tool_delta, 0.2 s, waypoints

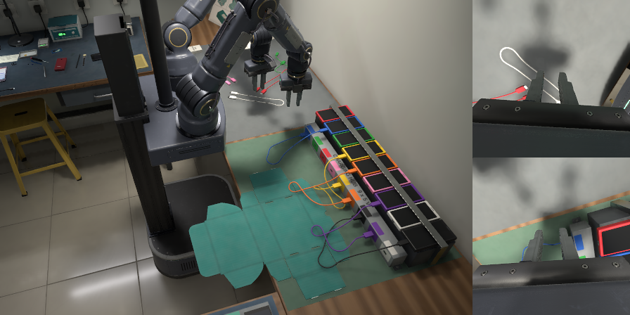R 203 867 1151, 0 100 1, 100 0 7, 26. L 77 878 1274, 0 100 -1, -91 -1 -41, 23. Base. Camera 998, -1 71 70, 100 2 0

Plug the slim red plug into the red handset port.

R524481500501500467500 L468487506501499534500 B500500500
